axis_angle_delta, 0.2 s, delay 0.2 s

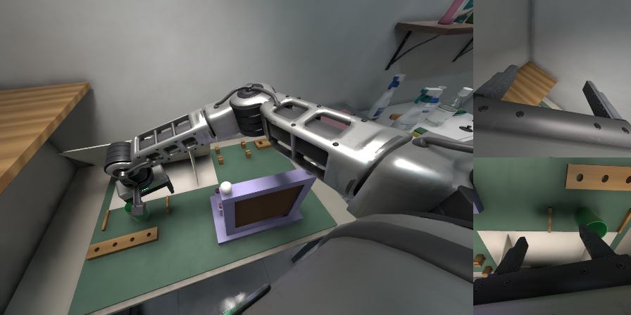R 461 61 130, 19 1 -98, -6 100 -1, 85. L 533 146 805, 85 27 -45, 30 -95 0, 110. Base. Head -29 46. Camera 111 -39 574, 61 -33 -72, -48 -88 0

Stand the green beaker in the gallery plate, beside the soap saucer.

right position: 2.6 7.2 -1.3; rotation: 0.09 -0.32 0.94 24.6
left position: 0.0 0.0 0.0
base: 0.0 0.0 0.0
